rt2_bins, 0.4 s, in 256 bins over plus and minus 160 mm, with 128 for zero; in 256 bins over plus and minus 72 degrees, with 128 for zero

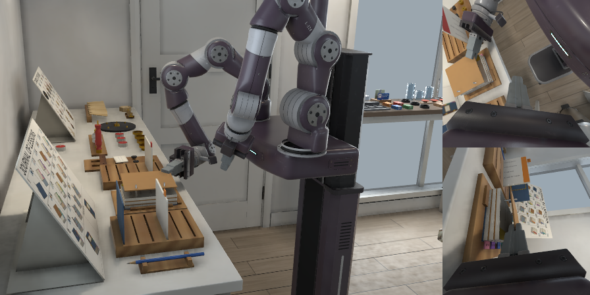R 373 -71 936, 72 69 -5, 0 8 100, 2. L 242 97 1006, 3 -52 -85, -77 54 -36, 0. Base. Camera 645 1284 1426, -30 -91 -28, -95 30 3

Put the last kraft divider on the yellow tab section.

0 128 129 127 118 128 128 208 128 128 128 128 128 128 254 128 128 128
